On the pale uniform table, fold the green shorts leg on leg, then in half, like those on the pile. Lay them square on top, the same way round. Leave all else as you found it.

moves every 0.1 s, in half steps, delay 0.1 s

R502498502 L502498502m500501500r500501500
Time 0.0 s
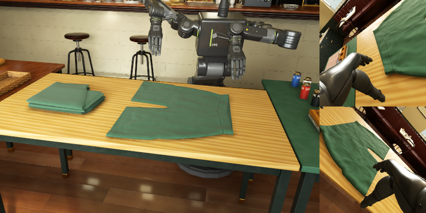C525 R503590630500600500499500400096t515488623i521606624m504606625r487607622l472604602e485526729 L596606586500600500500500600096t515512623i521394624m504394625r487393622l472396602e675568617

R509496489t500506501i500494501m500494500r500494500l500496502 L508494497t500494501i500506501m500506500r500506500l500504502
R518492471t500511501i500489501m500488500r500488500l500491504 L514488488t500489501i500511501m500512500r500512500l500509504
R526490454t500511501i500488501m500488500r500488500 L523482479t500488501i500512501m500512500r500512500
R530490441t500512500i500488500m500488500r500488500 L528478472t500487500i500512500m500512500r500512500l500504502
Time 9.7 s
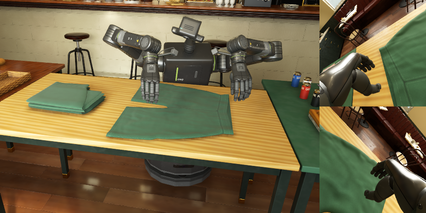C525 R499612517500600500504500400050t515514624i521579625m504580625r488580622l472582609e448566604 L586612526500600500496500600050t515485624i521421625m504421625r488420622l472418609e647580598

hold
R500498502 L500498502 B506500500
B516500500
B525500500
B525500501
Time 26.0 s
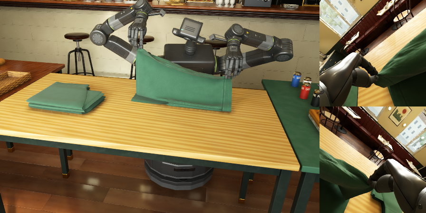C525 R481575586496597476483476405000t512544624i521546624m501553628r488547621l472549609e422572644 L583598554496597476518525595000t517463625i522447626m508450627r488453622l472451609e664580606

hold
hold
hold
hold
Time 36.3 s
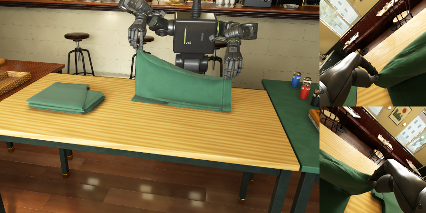C525 R481575585496597476482476405000t512544624i521546624m501553628r488547621l472549609e456534694 L583599553495597477518524595000t517463625i522447626m508450627r488453622l472451609e632564654

hold
hold
hold
hold
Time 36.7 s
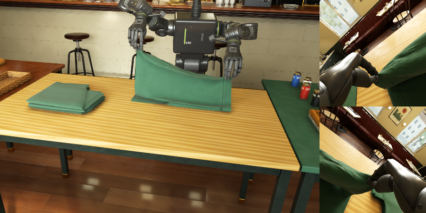C525 R481575585496597476482476405000t512544624i521546624m501553628r488547621l472549609e456534694 L583599553495597476518524595000t517463625i522447626m508450627r488453622l472451609e632564654

hold
hold
R504500516496500501500 L505498509496500501500
R508504529492500501500 L507500519494500501500
R510508541490500503500 L510502527492498501500
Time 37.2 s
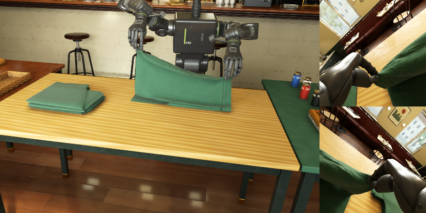C525 R481576587496596474482473405000t512544624i521546624m501553628r488547621l472549609e454534696 L583599554495597474518526595000t517463625i522447626m508450627r488453622l472451609e636564655

R510512545490500503500 L508504529490500501500
R511518547490500501500 L508510529488500502500
R511522549488500502500 L508512531488500504500
R511526549486500504500 L508514531488500504500
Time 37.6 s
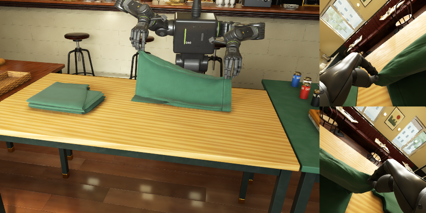C525 R483580597494594466483465408000t512544623i521546624m501553628r488547621l472549609e449535704 L584601560494594467517534592000t517463625i522447626m508450627r488453622l472451609e646565657

R511526551486500504500 L508514531488500502500
R511530551486500502500 L507516533486498502500e534510511
R509534551486500502500 L506518531486498502500
R509540549486500502500 L506520531486500502500
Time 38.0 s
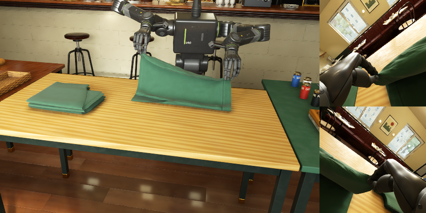C525 R485587607492589456483455412000t512545623i521546624m501553628r488547621l472549609e442541710 L585605566493590457516543589000t517463625i522447626m508450627r488453622l472451609e654568660

R511544547486500504500 L508524529486500504500
R510546543486500504500 L508526527486500504500
R510548541486500502500 L508528525486500502500
R507548537488500502500 L505528523486500502500
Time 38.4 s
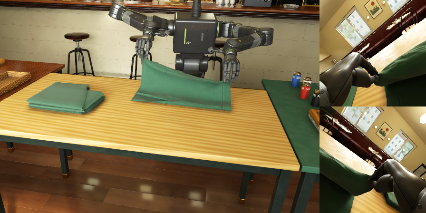C525 R487597615490584447484446417000t512545623i521546624m501553628r488547621l472549609e437550713 L587611571491585449515552584000t517463625i522447626m508450627r488453622l472451609e660575662

R506548531490500501500 L505528522486500502500
R506546527490498503500 L505528520488500504500
R506546525490498503500 L504530518490500503500
R505542522492500501500 L504528516492500501500e507526507
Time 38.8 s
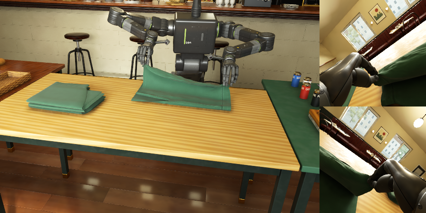C525 R488607621489580441486440422000t512545623i521546624m501553628r488547621l472549609e435557712 L587617575489580441514560579000t517463625i522447626m508450627r488453622l472451609e663583664

R505540520494500501500 L504528514492500501500e505522507
R504534516494500501500 L504524512492500501500
R504530512494500501500 L504522512494500501500
R503518508 L501510506496500501500
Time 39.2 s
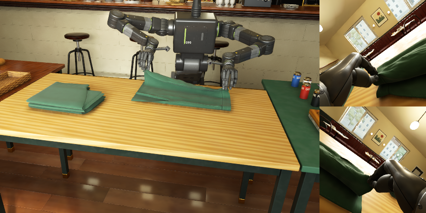C525 R489615624489577437486436424000t512545623i521546624m501553628r488547621l472549609e435561710 L588623577489577437514564576000t517463625i522447626m508450627r488453622l472451609e664587666

R501504504
hold
hold
L502498502
L502498502
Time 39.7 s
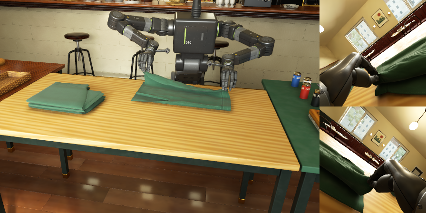C525 R488616624489577437486436425000t512545623i521546624m501553628r488547621l472549609e435561710 L588623577488577437514564575000t517463625i522447626m508450627r488453622l472451609e664588666

R500498500
L504500499
R500498500
hold
hold
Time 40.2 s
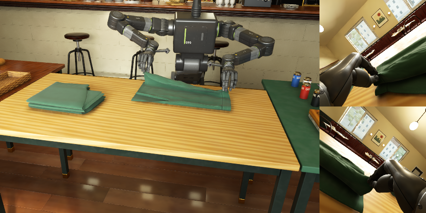C525 R488616624489577437486436425000t512545623i521546624m501553628r488547621l472549609e435561710 L588624577488577437514564575000t517463625i522447626m508450627r488453622l472451609e664588666

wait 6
R499484490 L499490496
R497470476498500500500 L498482488498500500500
R495458464 L498476482
R495456460 L497476480
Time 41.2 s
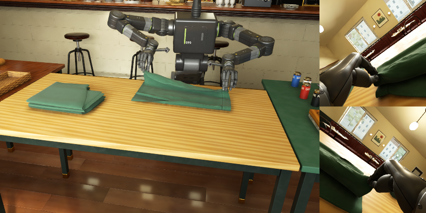C525 R487613620489576436486435425000t512545623i521546624m501553628r488547621l472549609e436559709 L587622575488576436514565575000t517463625i522447626m508450627r488453622l472451609e663587665

R494450458498500502500 L497474476498500502500
R492448457 L496472474
R491446453496502501500 L496470474498500500500
R491444449 L496468472496500501500e482480486
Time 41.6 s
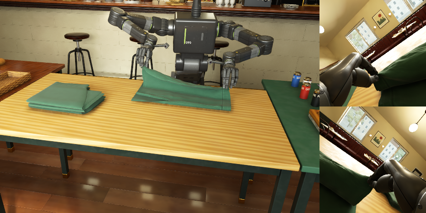C525 R486603611488576436487435425000t512545623i521546624m501553628r488547621l472549609e438554707 L586616569488576436514565575000t517463625i522447626m508450627r488453622l472451609e660585663

R493442447 L496468468
R492440445498500500500 L495466466498500500500
R492438443 L493462467498500500500
R490440445496500503500 L495462466496500501500
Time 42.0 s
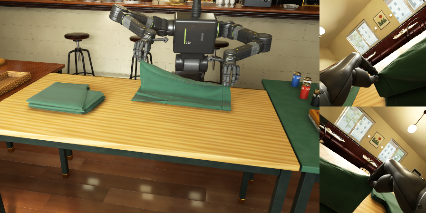C525 R484591598488575435486434426000t512545623i521546624m501553628r488547621l472549609e442548704 L585610562488575435514566574000t517463625i522447626m508450627r488453622l472451609e656580660

R491438447 L495462464
R491438447496500501500 L497462462496500501500
R493438447494500501500 L495460462494500501500
R493440447494500501500 L495462462494500501500
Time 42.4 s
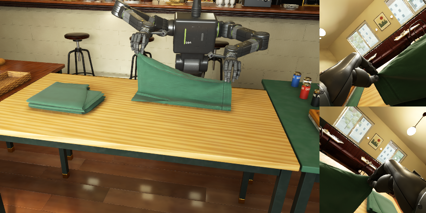C525 R481579586487573433487432428000t512545623i521546624m501553628r488547621l472549609e447542700 L583602554487573433514568572000t517463625i522447626m508450627r488453622l472451609e650578658

R493446447494500501500 L495462462e462482487
R491452447494500501500 L495466464496500501500e460482487
R491462447 L495472466494500501500e460490489
R491470447496500501500 L496478468494498503500
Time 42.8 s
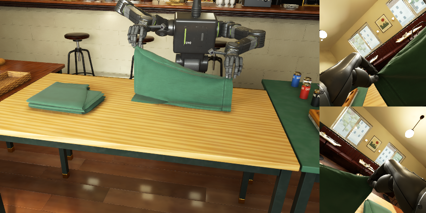C525 R479568574487571431487430430000t512545623i521546624m501553628r488547621l472549609e453538694 L582596545487571431514570570000t517463625i522447626m508450627r488453622l472451609e642574655

R490476445494500503500 L496480470494498503500
R490480445494500503500 L496484472494500501500
R493482447494500501500 L496486474
R493484448494500501500 L499486476496500501500
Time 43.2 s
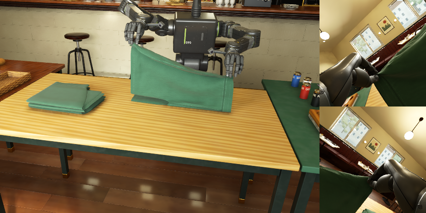C525 R477564561487569429488428432000t512545623i521546624m501553628r488547621l472549609e460539686 L580592538487569429513573567000t517463625i522447626m508450627r488453622l472451609e635574654

R494488454 L499488480494500501500
R495492462496502501500 L498492484
R497494480
L502494500
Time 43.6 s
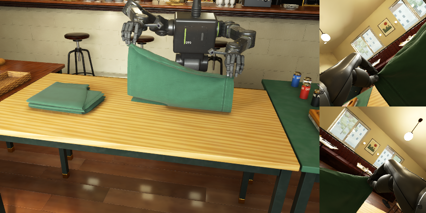C525 R475563552486567427488426434000t512545623i521546624m501553628r488547621l472549609e466542680 L579591533486567427512574566000t517463625i522447626m508450627r488453622l472451609e629575653

hold
hold
hold
R502498502
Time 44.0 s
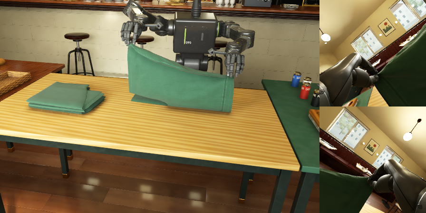C525 R475562552486567427488426434000t512545623i521546624m501553628r488547621l472549609e465542680 L580590533486567427512574566000t517463625i522447626m508450627r488453622l472451609e629575653

hold
L503498506
R503496504
hold
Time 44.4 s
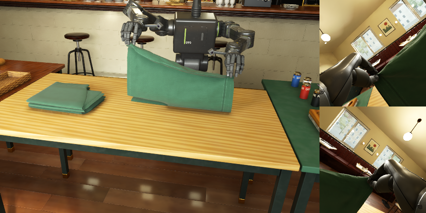C525 R475563551486567427488426434000t512545623i521546624m501553628r488547621l472549609e466542680 L579591533486567427512574566000t517463625i522447626m508450627r488453622l472451609e629575653

hold
hold
hold
hold
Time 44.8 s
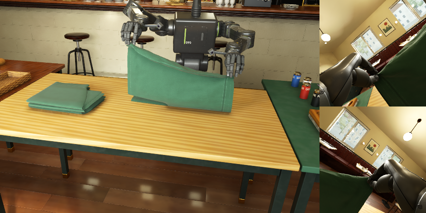C525 R475563551486567427488426434000t512545623i521546624m501553628r488547621l472549609e466542680 L580591533486567427512574566000t517463625i522447626m508450627r488453622l472451609e629575653

hold
hold
hold
hold
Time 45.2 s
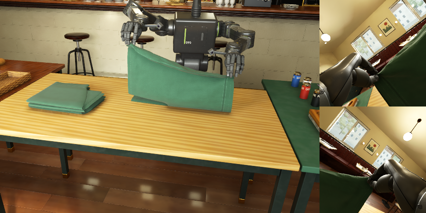C525 R475563551486567427488426434000t512545623i521546624m501553628r488547621l472549609e466542680 L580591533486567427512574566000t517463625i522447626m508450627r488453622l472451609e629575653

hold
hold
hold
hold
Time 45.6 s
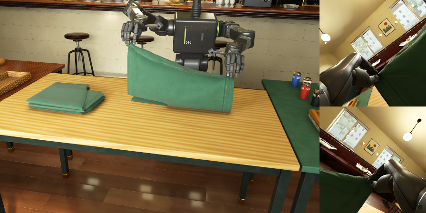C525 R475563551486567427488426434000t512545623i521546624m501553628r488547621l472549609e466542680 L580591533486567427512574566000t517463625i522447626m508450627r488453622l472451609e629575653

hold
hold
hold
hold
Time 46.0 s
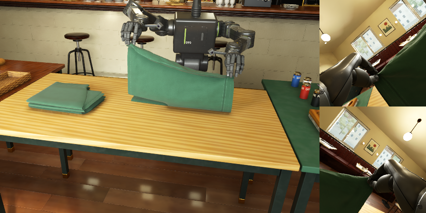C525 R475563551486567427488426434000t512545623i521546624m501553628r488547621l472549609e466542680 L580591533486567427512574566000t517463625i522447626m508450627r488453622l472451609e629575653

hold
hold
hold
hold
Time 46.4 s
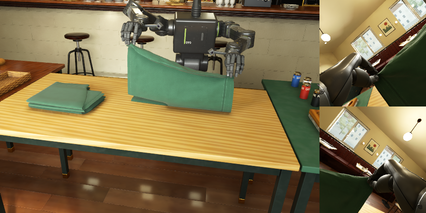C525 R475563551486567427488426434000t512545623i521546624m501553628r488547621l472549609e466542680 L580591533486567427512574566000t517463625i522447626m508450627r488453622l472451609e629575653

hold
hold
hold
hold
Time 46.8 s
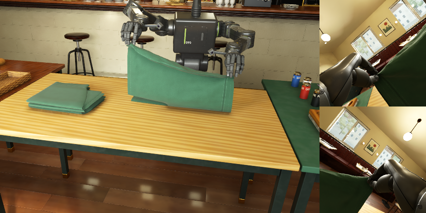C525 R475563551486567427488426434000t512545623i521546624m501553628r488547621l472549609e466542680 L580591533486567427512574566000t517463625i522447626m508450627r488453622l472451609e629575653

hold
hold
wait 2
R504506512 L503504510
R505516522 L504510516
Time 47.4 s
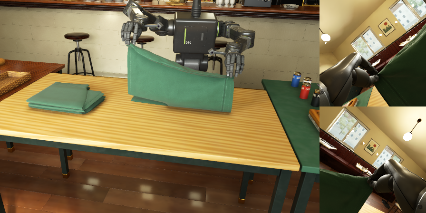C525 R475563552486567427488426434000t512545623i521546624m501553628r488547621l472549609e465542680 L580591534486567427512574566000t517463625i522447626m508450627r488453622l472451609e630575653

R506522529 L505514522502500500500
R506524531502498500500 L507514523
R507528535 L507516523502498502500
R507532539502500500500 L508518525
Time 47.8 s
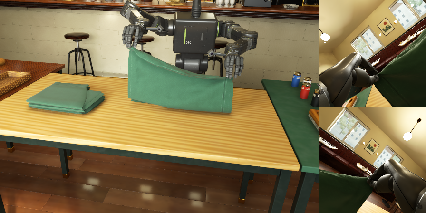C525 R476568557487567427488426434000t512545623i521546624m501553628r488547621l472549609e459544684 L580594537486568428512574566000t517463625i522447626m508450627r488453622l472451609e636578654

R508538541502500500500 L506522527502500500500e525508505
R508540543502500500500 L506526529
R510544545504500499500 L508526529502500500500
R511546547 L508526531502500500500
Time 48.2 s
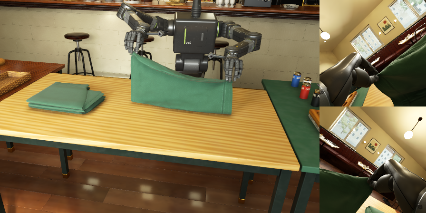C525 R477577566487568428488427433000t512545623i521546624m501553628r488547621l472549609e453547688 L581600543487569428512573567000t517463625i522447626m508450627r488453622l472451609e642580655

R511550551 L509528533502500500500
R509552551502500500500 L507530533504500499500
R511552551504500499500 L507530533
R511552553 L507530533502500500500
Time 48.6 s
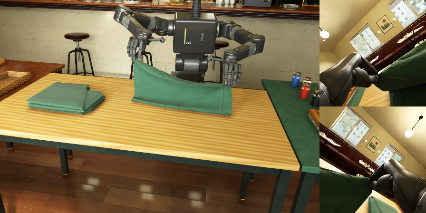C525 R479588576487570429487428432000t512545623i521546624m501553628r488547621l472549609e447552693 L583606549487570430512571569000t517463625i522447626m508450627r488453622l472451609e648584657

R512550555502500500500 L507530533502500500500e519512509
R512550555504500499500 L507526533502500500500
R510546555e490508514 L509524533504500499500
R510546555504500499500e491506511 L509526533
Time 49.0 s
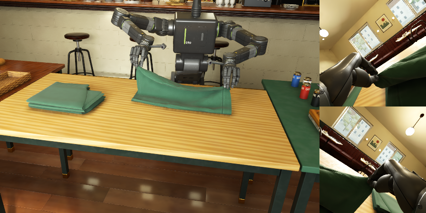C525 R481600587487571431487430430000t512545623i521546624m501553628r488547621l472549609e443556697 L584613556487571431512570570000t517463625i522447626m508450627r488453622l472451609e653586660

R511540553e491508511 L508522531504500499500
R511538553504500499500 L506520531
R511534551504500499500 L506518531504500499500
R509534551504500499500e499500506 L506516529
